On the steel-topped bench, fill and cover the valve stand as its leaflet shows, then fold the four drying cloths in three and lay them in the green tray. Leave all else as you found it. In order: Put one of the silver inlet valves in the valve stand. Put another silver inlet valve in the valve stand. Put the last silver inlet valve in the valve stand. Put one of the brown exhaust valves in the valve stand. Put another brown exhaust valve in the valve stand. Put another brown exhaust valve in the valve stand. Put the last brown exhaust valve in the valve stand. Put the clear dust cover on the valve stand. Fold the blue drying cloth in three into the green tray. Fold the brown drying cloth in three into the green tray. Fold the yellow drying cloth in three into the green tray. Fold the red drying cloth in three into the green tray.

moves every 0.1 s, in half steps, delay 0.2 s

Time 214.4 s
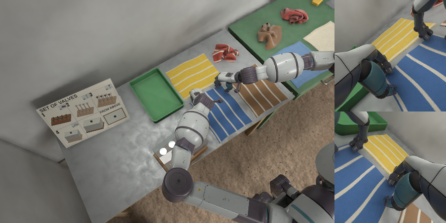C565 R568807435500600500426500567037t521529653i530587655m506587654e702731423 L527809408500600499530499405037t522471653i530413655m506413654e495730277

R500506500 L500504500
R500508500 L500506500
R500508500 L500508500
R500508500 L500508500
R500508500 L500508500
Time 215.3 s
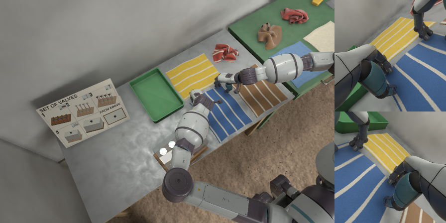C565 R568809435500600500426500567037t521529653i530587655m506587654e702732423 L527812409500600500530500405037t522471653i530413655m506413654e495731278

Rt500504500i500494499m500495500 L499508499m500505500
Rt500505500i500493500m500494500 Lt500496500i500506500m500505500
R500508500t500505500i500494500m500494500 L499508499t500496500i500506500m500505500
Rm500495500 Lt499496500i500506500m500505500
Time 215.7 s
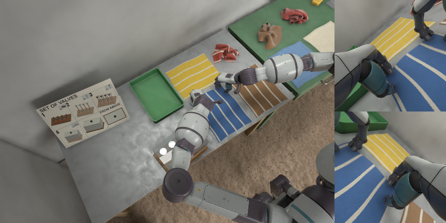C565 R568809435499600500426499567030t522532653i530581655m506582655e702732423 L527812409500600500530500405028t522467653i530418655m506418655e495731277

Rt500504500i500494500m500494500 Lt499496500i500507500m500505500
Rt500505500i500494500m500494500 Lt500496500i500507500m500505500
R503510500t500505500i499494500m500494500 L499510499t500495500i500507500m500505500
Rt500505500i499493500m500494500 Lt500495500i500507499m500505500
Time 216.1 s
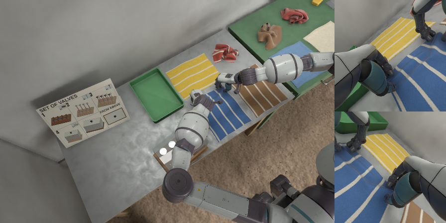C565 R568809435499600500426499567018t522536654i530575655m506575655e701733423 L527811409500600500530500405018t521462653i530425655m506424655e495731278

Rt500505500i500493500m500494500 Lt500495500i500507499m500505500
Rt500506499i500492499m500494499 L497510500t500495500i500507499m500505500
R503510503t500506500i500491499m500494500 Lt500495500i500506500m500505500
Rt499505500m500494500 Lt500495500i500506500m500505500
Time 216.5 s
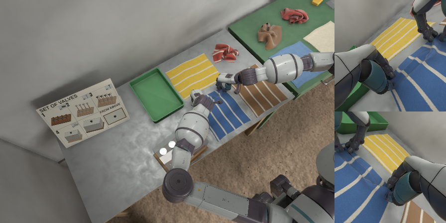C565 R568809435499600500425499567005t522542654i530568656m506568655e702733423 L527812408500600500530500405006t521457653i530432655m506430655e495731278

Rt499505500i500498499m500495500 Lt500494500i499506499m500505500
Rt500503499i499496499m500498499 Lt500493500m500506500
Rt501514495i499489496m500496497 Lt500492498i499507498m500502499
Rt502524491i499482493m501493496 Lt502480493i499515495m501507497
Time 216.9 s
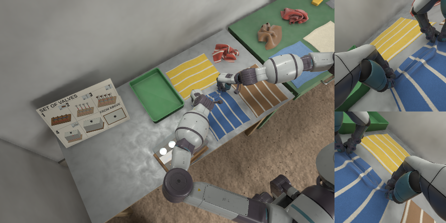C565 R568809435499600500426499567000t522545654i530565655m506562655e702733423 L527811409500600500530500405000t521455654i530435656m506435655e495731278

Rt503532487i498477490m501490495 Lt503469488i499522491m501510495
Ri498478490 L497508500t504466486i498524490m501511495
L499508499
hold
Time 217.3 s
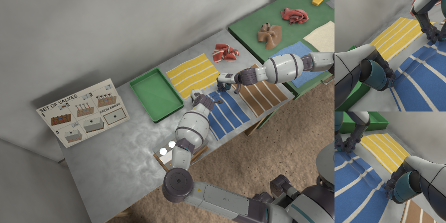C565 R569809435499600500426500567000t523547654i532563655m506560653e702733423 L527811409500600500530500405000t520454654i528436655m506438654e495731278

L499508499
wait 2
R501502501 L499502499
R501494501 L499496499
R501486501 L500486497
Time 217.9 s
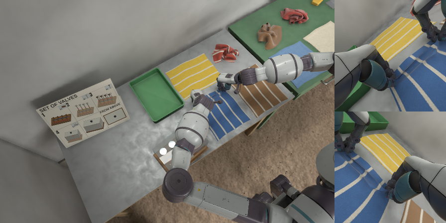C565 R568809435500600500426500567000t521547653i529563655m506559653e702732423 L527811408500600500530500405000t522454654i531437655m506440654e495731278

R503478497 L503476497
R504470493 L504470493
R507466490 L506468489
R508466489 L508468486
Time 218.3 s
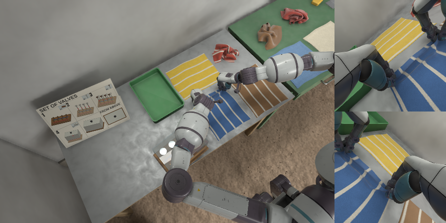C565 R569806435500600500426500567000t521547653i529563655m506559653e703731423 L527808408500600499530499405000t522454654i531437655m506440654e495730277

R510470484e511478497 L511470483e497482483
R514472480 L513472482e497482483
R516476479 L514476477e497482483
R516478476 L514478475e496488479
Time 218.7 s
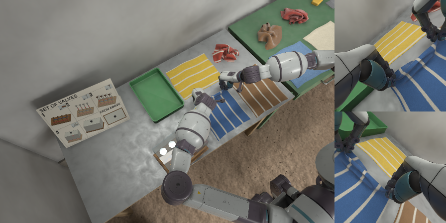C565 R570800432500600500426500567000t521547653i529563655m506559653e705727422 L529802405500600500530500405000t522454654i531437655m506440654e494727273

R517486472 L517486472e494488477
R517486472 L517488472
R518494473 L517496472
R511496483 L510498482
